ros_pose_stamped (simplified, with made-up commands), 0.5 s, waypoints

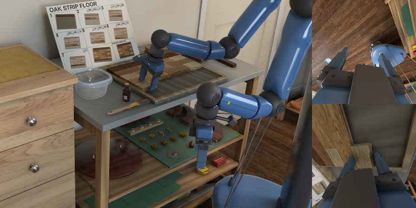R 598 -56 840, 19 -19 -96, -69 67 -27, 62. L 381 457 828, 0 0 -100, 0 -100 0, 94. Base. Camera 500 1690 1626, 3 -89 -45, -100 -7 7
right_pose: {position: {x: 0.5984, y: -0.0558, z: 0.8400}, orientation: {x: -0.384, y: 0.913, z: -0.126, w: 0.053}}
right_gripper: {position: 0.0617}
left_pose: {position: {x: 0.3810, y: 0.4567, z: 0.8280}, orientation: {x: -1.000, y: 0.000, z: 0.000, w: 0.001}}
left_gripper: {position: 0.0940}
base: {forward: 0.0000, left: 0.0000, turn_left: 0.000}

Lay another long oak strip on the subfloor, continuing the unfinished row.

right_pose: {position: {x: 0.5918, y: -0.1064, z: 0.8700}, orientation: {x: -0.385, y: 0.913, z: -0.126, w: 0.052}}
right_gripper: {position: 0.0737}
left_pose: {position: {x: 0.3803, y: 0.4568, z: 0.8291}, orientation: {x: -1.000, y: 0.000, z: -0.001, w: 0.001}}
